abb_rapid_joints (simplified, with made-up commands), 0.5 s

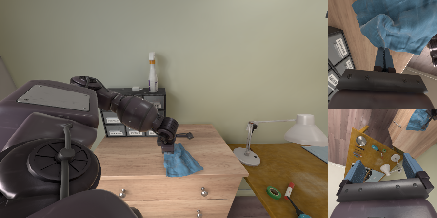R joints 134 44 -82 81 -46 103 -109, 459 14 566, 0 0 -100, 0 100 0, 94. L joints 57 91 -75 131 -122 73 19, 446 396 80, 26 25 -93, -65 -67 -36, 2. Torso joints 298. Camera 129 69 498, 61 69 -40, 75 -66 0
T_ROB_R: MoveAbsJ [134.4,43.6,-81.6,81.3,-45.5,103.3,-108.8], v10, fine, tool0;
T_ROB_R: g_MoveTo 94.0;
T_ROB_L: MoveAbsJ [56.5,90.7,-74.9,131.0,-121.9,72.8,18.7], v10, fine, tool0;
T_ROB_L: g_MoveTo 2.0;
Set_torso [298.0];

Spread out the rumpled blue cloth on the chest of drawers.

T_ROB_L: MoveAbsJ [55.5,89.5,-75.4,133.9,-127.4,75.5,23.5], v30, fine, tool0;
T_ROB_L: g_MoveTo 0.1;
